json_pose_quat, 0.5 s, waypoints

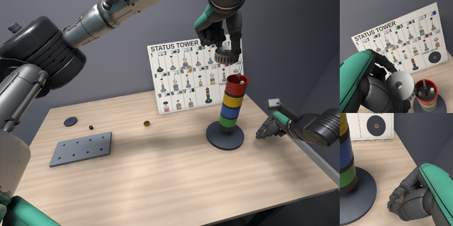R 593 -66 821, 3 38 -92, 100 -7 0, 0, tips 15 37 124, 17 50 125, 6 44 74, -10 40 66, -22 39 59. L 566 82 1098, 20 -24 -95, -76 -65 0, 35, tips 16 -13 125, 15 -81 125, 6 -45 64, -10 -42 57, -21 -41 52. Base. Head 25 33. Camera 158 37 1256, 66 35 -67, 41 -91 -7
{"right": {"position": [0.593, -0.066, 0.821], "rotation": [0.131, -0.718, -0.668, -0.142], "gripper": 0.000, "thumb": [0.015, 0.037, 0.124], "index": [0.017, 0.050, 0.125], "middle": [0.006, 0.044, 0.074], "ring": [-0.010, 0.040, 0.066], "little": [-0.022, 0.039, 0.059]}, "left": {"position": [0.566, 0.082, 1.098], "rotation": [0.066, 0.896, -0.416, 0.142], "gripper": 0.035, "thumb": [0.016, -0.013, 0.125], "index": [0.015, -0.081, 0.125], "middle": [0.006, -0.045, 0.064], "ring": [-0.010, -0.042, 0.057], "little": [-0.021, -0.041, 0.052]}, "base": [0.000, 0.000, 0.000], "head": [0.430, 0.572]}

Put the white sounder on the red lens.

{"right": {"thumb": [0.015, 0.042, 0.123], "index": [0.017, 0.047, 0.124], "little": [-0.021, 0.039, 0.059]}, "left": {"position": [0.575, 0.071, 1.097], "gripper": 0.019, "thumb": [0.016, -0.021, 0.123], "index": [0.015, -0.074, 0.125], "middle": [0.006, -0.044, 0.065], "ring": [-0.010, -0.042, 0.058]}}
